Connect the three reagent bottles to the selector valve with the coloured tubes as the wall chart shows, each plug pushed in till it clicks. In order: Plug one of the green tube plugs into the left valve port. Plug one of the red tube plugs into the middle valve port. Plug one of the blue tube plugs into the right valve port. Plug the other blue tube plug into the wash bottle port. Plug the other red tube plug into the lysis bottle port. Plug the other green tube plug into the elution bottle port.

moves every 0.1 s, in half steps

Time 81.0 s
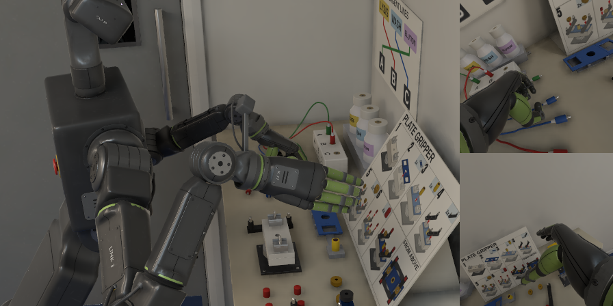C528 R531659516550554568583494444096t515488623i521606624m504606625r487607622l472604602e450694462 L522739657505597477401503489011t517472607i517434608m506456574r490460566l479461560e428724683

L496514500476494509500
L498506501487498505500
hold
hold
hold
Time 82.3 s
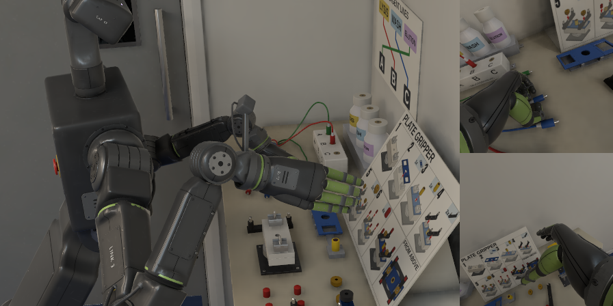C528 R532659516550554568583494444096t515488623i521606624m504606625r487607622l472604602e450694462 L522748651501594466401496486011t517472607i517434608m506456574r490460566l479461560e427728679

hold
Li500500501
hold
hold
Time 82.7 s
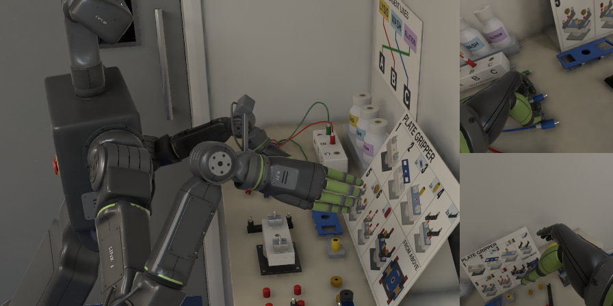C528 R531659516550554568583494444096t515488623i521606624m504606625r487607622l472604602e450694462 L522748651502594466401497486011t518471606i518434607m506456574r490460566l479461560e427728679

Lt500495500i500504501
hold
Li500504501
Li501505501
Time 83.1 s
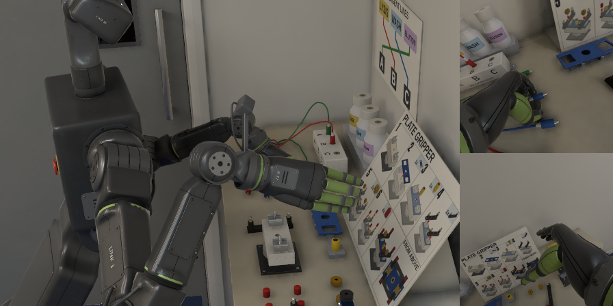C528 R531659516550554568583494444096t515488623i521606624m504606625r487607622l472604602e450694462 L522748651502594466401497486005t518467606i518438607m506456574r490460566l479461560e427728679

hold
Lt500503500i501505500
Lt500500499i500501499
Lt501494497i501505497m500500497r500500497l500500498
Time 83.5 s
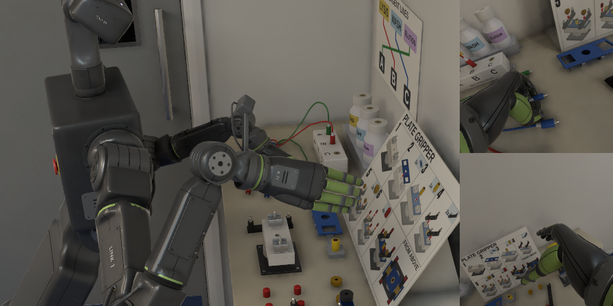C528 R531659516550554568583494444096t515488623i521606624m504606625r487607622l472604602e450694462 L522748651502594466401497486004t518468606i519442607m506456574r490460566l479461560e427728679

Lt501488494i501508495
Lm500500497r500500497l501500497
Lt501489495i501510496m500500497r500500497l501499497
Lm500500497r500500497
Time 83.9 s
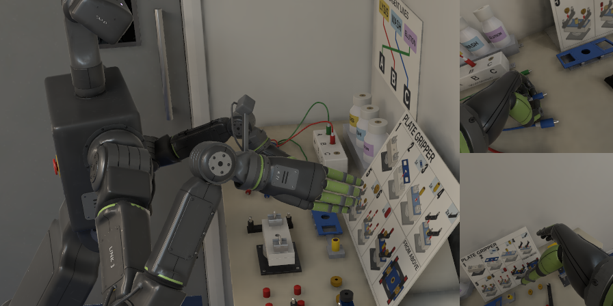C528 R531659516550554568583494444096t515488623i521606624m504606625r487607622l472604602e450694462 L522748651502594466401497486001t518465605i519442606m507456570r490460563l479461557e427728679

Lm500500497r500500497l500500498
Lm500500497r500500497l500500498
hold
L499500503m500500497r500499497l500499498
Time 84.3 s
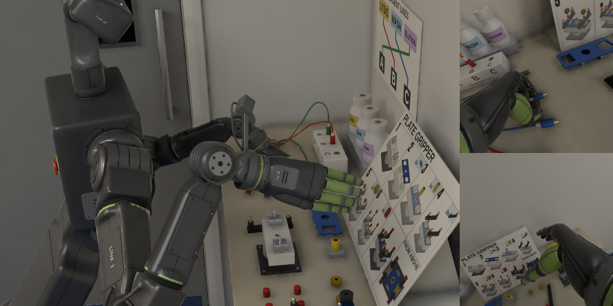C528 R531659516550554568583494444096t515488623i521606624m504606625r487607622l472604602e450694462 L522748651502594466401497486001t518465605i519442606m507456567r491460559l479460554e427728679

L499496503
L498490501500500500500i502510495m500500497l500499498
L498482501504502499500t501491496i502509496m500499498r499499499
L501472504513504495500t500495498i501505498m500499498r499499499
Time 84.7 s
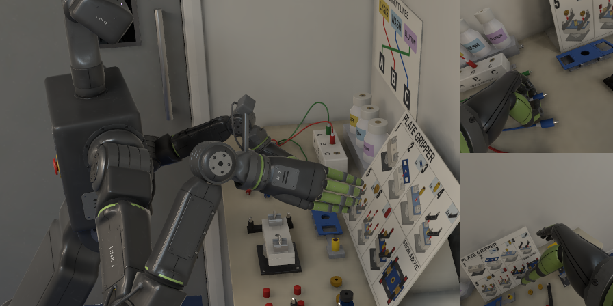C528 R532659516550554568583494444096t515488623i521606624m504606625r487607622l472604602e450694462 L522746651502594467401497486001t518465606i519442607m507456564r490459557l479459552e427727679

L504460505524510491500t500496498i500504498l500499499
L512450508535514486500i500504498r500499499
L521446516540514487500r500498499
L529450519542516486500
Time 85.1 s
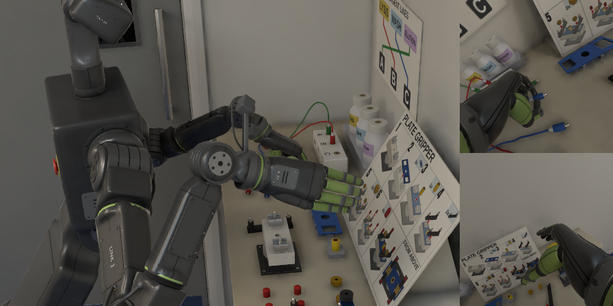C528 R531659516550554568583494444096t515488623i521606624m504606625r487607622l472604602e450694462 L525737654508599490400508495002t518466606i518442608m507455563r490458556l478458551e433723682

L533454524542516486500
L537460529542516486500
L537466531543516488500
L539468530543516488500t501495498i501506497
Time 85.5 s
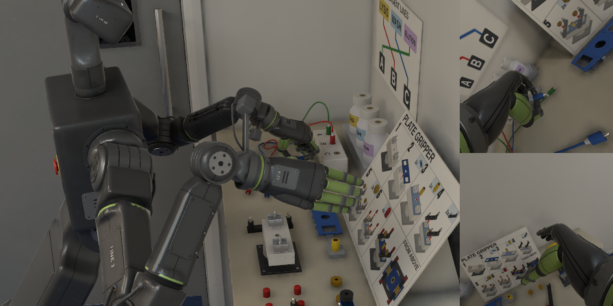C528 R532659516550554568583494444096t515488623i521606624m504606625r487607622l472604602e450694462 L533729660517597517402516510002t518466606i518442608m507455563r490457556l478458551e441717686

L540472532543514488500t501493497i501507496
L541478534543514488500t501492496i502508495
L543482535545516489500t501491495i502509495
L544484537545516489500t501489495i502510495
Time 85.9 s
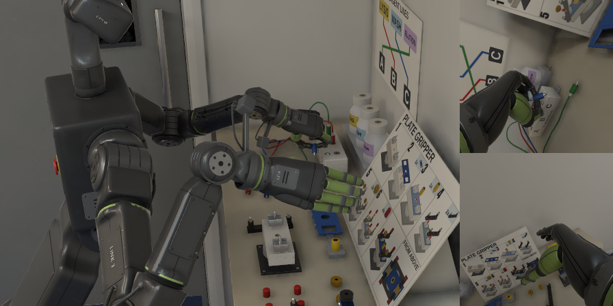C528 R532659516550554568583494444096t515488623i521606624m504606625r487607622l472604602e450694462 L544723669529583548406517529002t518466606i519442607m507455563r490457556l478458551e446712688

L544488537543514490500t501489495
L544494537543514490500t501488495i501511495
L541502536543516490500i502511494
L533510530543514490500
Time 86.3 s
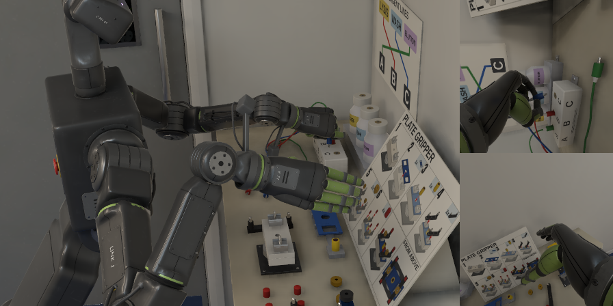C528 R532659516550554568583494444096t515488623i521606624m504606625r487607622l472604602e450694462 L555721677541561568411511544001t518465606i518442607m507455563r490457556l478458551e448709690

L524516523543514490500
L516518513540514491500
L505514507530510495500t501490495i501510495
L499510503518506497500t501494497i500506497
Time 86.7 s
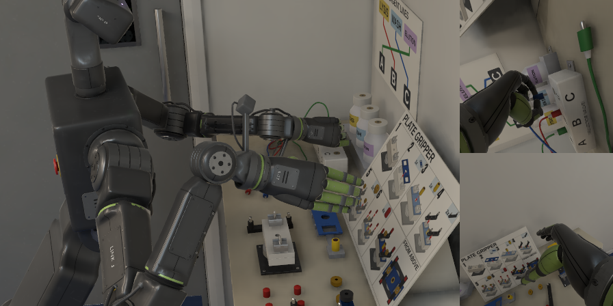C528 R532659516550554568583494444096t515488623i521606624m504606625r487607622l472604602e450694462 L559724681550537578416501554001t518465606i519442607m507455563r490457556l478458551e447710689

Lt501496498i500505498
hold
Lt501495498
hold
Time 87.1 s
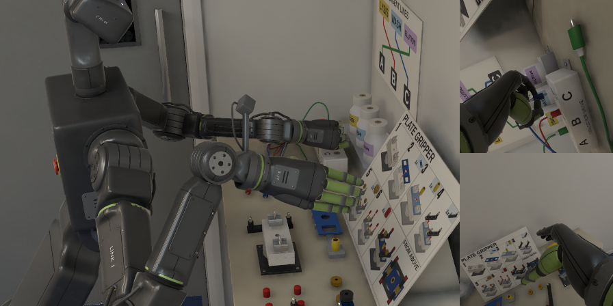C528 R532659516550554568583494444096t515488623i521606624m504606625r487607622l472604602e450694462 L559725681551534579416500555002t518466606i518442608m507455563r490457556l478458551e447710689

L498500501499500498500
L498506501498500494500
L498512501498500494500e495506498
L498512501500500496500e497506497
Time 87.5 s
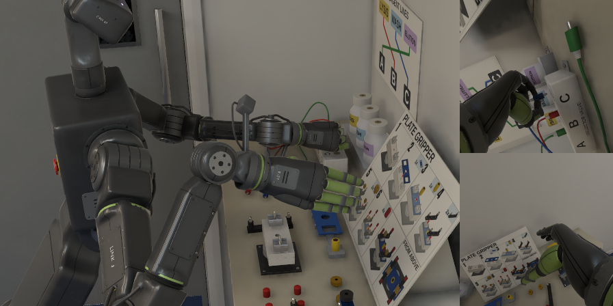C528 R532659516550554568583494444096t515488623i521606624m504606625r487607622l472604602e450694462 L560726681552534578416503555003t518466606i518442608m507455563r490457556l478458551e446711689

L498512501e499506496
L498510501499500498500
L498508501
L496508501t500494497i501506497
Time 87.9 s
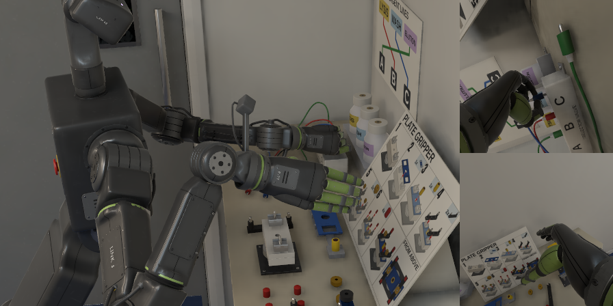C528 R532659516550554568583494444096t515488623i521606624m504606625r487607622l472604602e450694462 L560728681553533578416504555002t518466606i518442608m507455563r490457556l478458551e446712688

L497508503t501492496i501507496
L497506503t502491496i502508496
Lt502490496i502509495
Lt502489495i502510494
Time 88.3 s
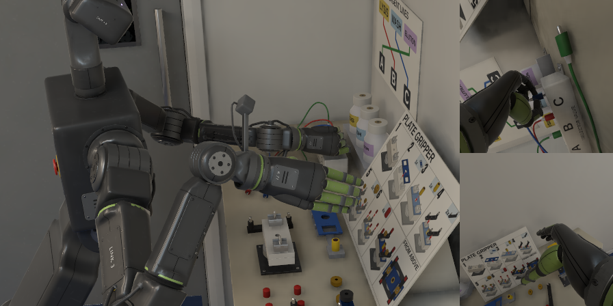C528 R531659516550554568583494444096t515488623i521606624m504606625r487607622l472604602e450694462 L560729681553533578416504555002t517466606i519442607m507455563r490457556l478458551e446712688

Lt502488494i502512493
L497506503498500501500t503483491i503516490
L497506503495500498500t504481489i504518489
L496510506490498497500t504480489i504518488
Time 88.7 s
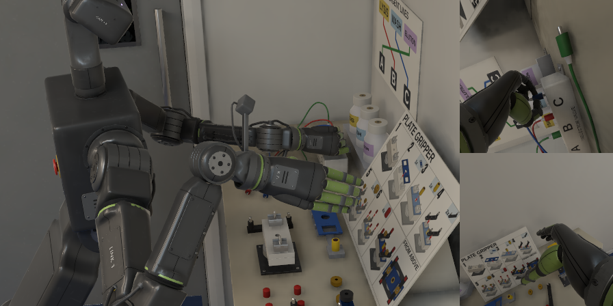C528 R531659516550554568583494444096t515488623i521606624m504606625r487607622l472604602e450694462 L560729681553534578417506555001t517465606i519443607m507455563r490457556l478458551e445713688

L493512505488500496500
L495514504490500495500
L495518504
L496520501496500501500
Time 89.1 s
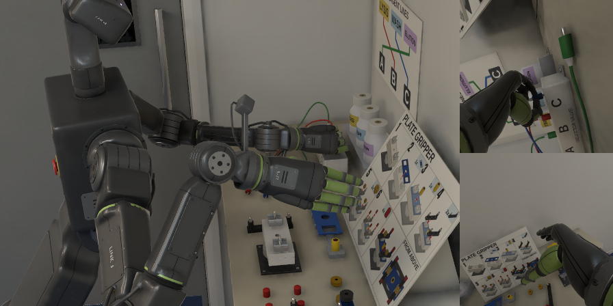C528 R531659516550554568583494444096t515488623i521606624m504606625r487607622l472604602e450694462 L559730681554536576417512554001t517464606i518442607m507455563r490457556l478458551e444714688

L496524501
L497526503
L497528503
L497524503
